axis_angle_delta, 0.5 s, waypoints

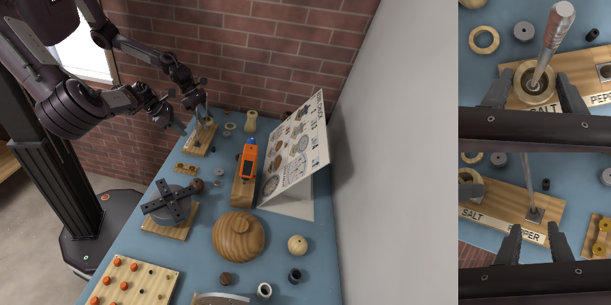R 433 -29 100, 65 5 -76, 7 -100 0, 32. L 529 91 69, 50 -36 -79, -58 -82 0, 54. Base. Camera 484 -788 680, 13 73 -67, 99 -11 8

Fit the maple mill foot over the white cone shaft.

right position: 0.0 0.0 0.0; rotation: 0.54 0.31 0.78 0.1
left position: 0.0 0.0 -3.0; rotation: 0.31 -0.75 0.59 0.1; gripper: 4.8
base: 0.0 0.0 0.0
